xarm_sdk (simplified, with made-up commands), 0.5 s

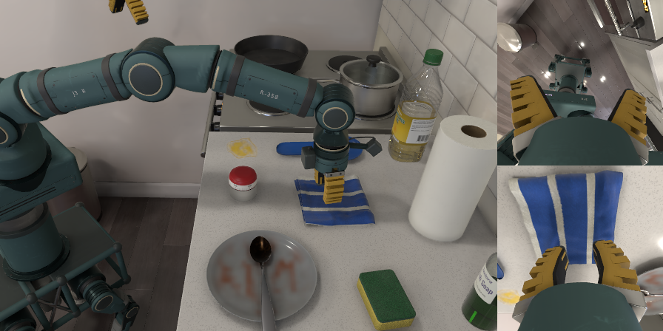R 496 -718 963, 5 -4 -100, -58 -81 0, 38. L 462 -49 1165, 0 0 -100, 0 -100 0, 87. Camera -83 -1067 1538, 55 56 -62, 72 -70 1
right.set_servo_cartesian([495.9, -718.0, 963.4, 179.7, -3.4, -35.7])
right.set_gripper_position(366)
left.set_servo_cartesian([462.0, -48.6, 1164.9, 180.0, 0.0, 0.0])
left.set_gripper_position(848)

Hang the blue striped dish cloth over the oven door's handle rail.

right.set_servo_cartesian([509.5, -732.6, 922.7, 179.6, -4.0, -41.0])
right.set_gripper_position(339)
left.set_servo_cartesian([462.3, -48.9, 1164.7, 180.0, 0.0, 0.0])
